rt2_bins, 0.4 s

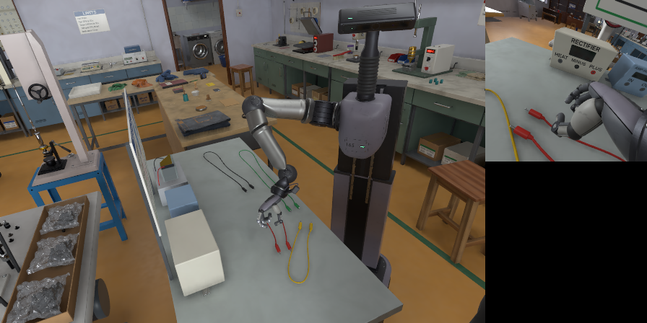R 487 -185 883, 37 36 -86, 67 -74 -2, 13, tips 14 21 90, 14 58 92, 5 37 63, -8 34 56. Base. Camera 1168 213 1606, -71 -51 -49, -54 84 -10

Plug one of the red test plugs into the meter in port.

0 127 129 127 130 124 132 211 128 128 128 128 128 128 128 128 128 128 128 128 128 128 128
